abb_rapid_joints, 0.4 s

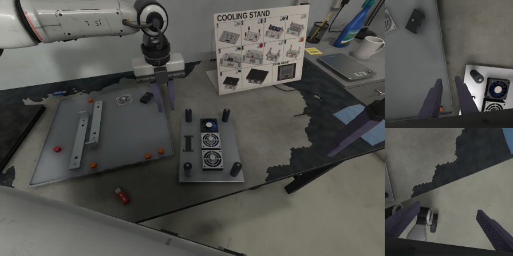R joints -26 132 28 116 -58 71 -140, 392 -295 168, 0 0 -100, 0 -100 0, 128. L joints 101 39 -102 91 -81 85 -100, 500 202 90, -1 0 -100, 49 -87 0, 29. Torso joints 206. Base. Head 15 52. Camera 143 19 469, 60 16 -78, 25 -97 0
T_ROB_R: MoveAbsJ [-26.3,131.9,28.0,115.6,-57.5,70.8,-140.3], vmax, fine, tool0;
T_ROB_R: g_MoveTo 128.0;
T_ROB_L: MoveAbsJ [100.8,39.3,-102.1,91.5,-81.2,84.9,-99.8], vmax, fine, tool0;
T_ROB_L: g_MoveTo 29.3;
Set_torso [206.3];
Set_base [0.0,0.0,0.0];
Set_head [14.5,51.6];

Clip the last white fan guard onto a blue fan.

T_ROB_R: MoveAbsJ [-26.2,131.9,28.1,115.5,-57.4,70.9,-140.3], vmax, fine, tool0;
T_ROB_L: MoveAbsJ [101.5,46.1,-104.2,83.0,-81.3,85.3,-114.6], vmax, fine, tool0;
Set_torso [205.2];
Set_base [-0.2,0.0,0.0];
Set_head [14.4,51.6];
